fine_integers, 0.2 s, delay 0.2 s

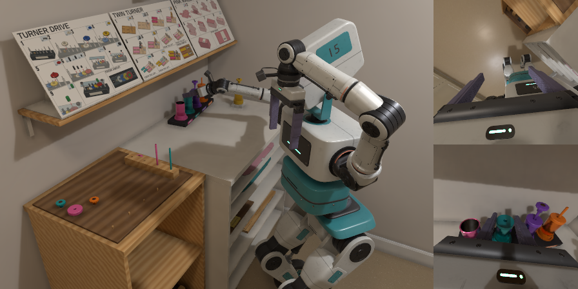R 335 -856 131, 52 -76 -39, -82 -57 0, 50. L 274 134 351, 0 0 -100, 0 -100 0, 128. Base. Camera 789 1044 876, -27 -83 -48, -95 31 0
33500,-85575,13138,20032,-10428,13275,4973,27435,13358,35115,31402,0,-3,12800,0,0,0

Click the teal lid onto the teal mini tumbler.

33505,-85597,13049,20077,-10461,13240,6773,27446,13334,35109,31405,0,-5,12800,-1,0,-1
